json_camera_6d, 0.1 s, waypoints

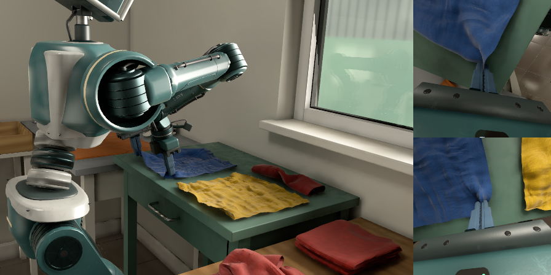R -116 108 1407, 15 92 37, 53 24 -81, 2. L -253 54 1601, 15 92 37, -79 34 -51, 2. Base. Camera 1291, 4 -97 -24
{"right": {"position": [-0.116, 0.108, 1.407], "rotation": [0.834, -0.319, 0.450, 0.531, 0.240, -0.813], "gripper": 0.002}, "left": {"position": [-0.253, 0.054, 1.601], "rotation": [0.597, 0.219, -0.772, -0.789, 0.338, -0.514], "gripper": 0.002}, "base": [0.000, 0.000, 0.000]}

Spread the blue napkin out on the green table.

{"right": {"position": [-0.116, 0.108, 1.407], "rotation": [0.833, -0.320, 0.451, 0.531, 0.239, -0.813], "gripper": 0.023}, "left": {"position": [-0.253, 0.056, 1.601], "rotation": [0.596, 0.219, -0.773, -0.789, 0.337, -0.513], "gripper": 0.022}, "base": [-0.001, 0.000, 0.000]}
